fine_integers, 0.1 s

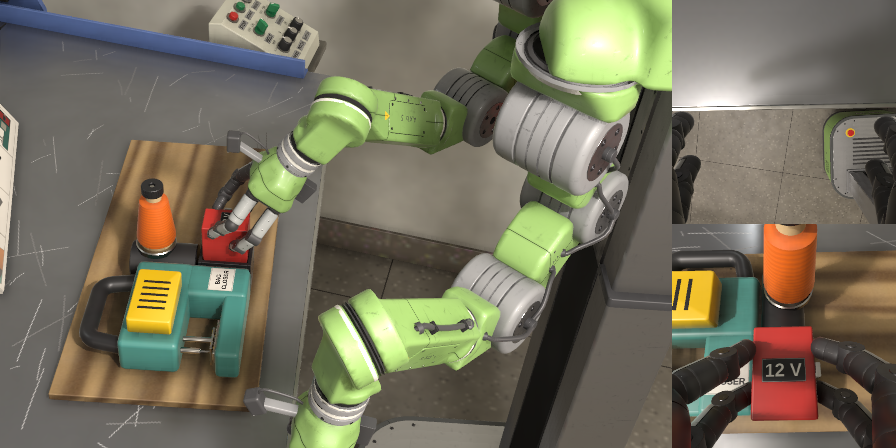R 467 57 119, 59 0 -81, 0 -100 1, 38, tips 18 -27 146, 18 27 146, -18 27 146, -18 -27 146. L 340 449 87, 20 0 -98, -8 -100 -1, 126, tips 18 74 147, 18 -74 147, -18 -74 147, -18 74 147. Base. Camera 339 1061 1008, -2 -75 -66, -100 -3 6
46697,5665,11898,29845,87,9685,3770,1819,-2680,14579,1842,2690,14599,-1842,2678,14603,-1842,-2686,14597,33972,44890,8708,-31174,1265,-3147,12610,1842,7401,14657,1842,-7409,14653,-1843,-7408,14653,-1842,7409,14653,0,0,0

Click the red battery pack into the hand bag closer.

46659,5628,11341,29841,91,9687,2247,1829,-707,13876,1842,-354,13399,-1842,-272,13454,-1842,311,13399,33962,44877,8701,-31176,1263,-3138,12610,1842,7402,14656,1842,-7410,14652,-1842,-7410,14652,-1842,7410,14652,12,7,1
